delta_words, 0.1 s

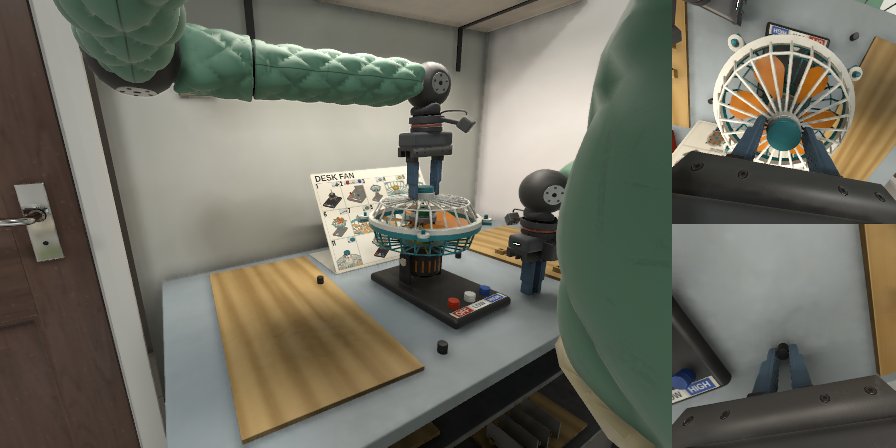R 409 324 621, 0 100 -1, 94 0 35, 15. L 186 114 676, 0 100 0, -86 0 -51, 52. Base. Camera 1139, -1 26 97, 100 3 0

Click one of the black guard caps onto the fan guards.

R right 0 close 15 L down 2 tipaway 0 open 14
